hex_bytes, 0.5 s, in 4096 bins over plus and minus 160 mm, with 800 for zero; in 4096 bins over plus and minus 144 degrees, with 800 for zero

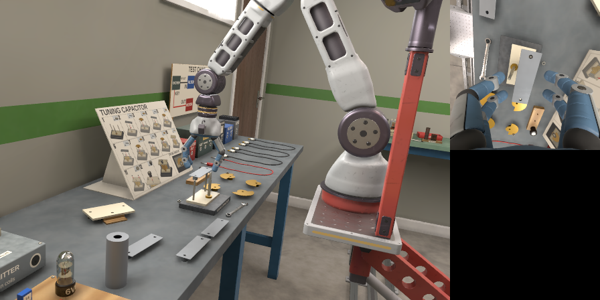R -41 314 1157, -1 100 0, -100 -1 9, 65, tips 18 -41 147, 18 40 147, -18 40 147, -18 -40 146. Base. Camera 442, 2 22 97, 100 -9 0

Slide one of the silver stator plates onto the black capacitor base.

8027FC7F77FF7FF50A48980079880180087080280085580180079D803800800800
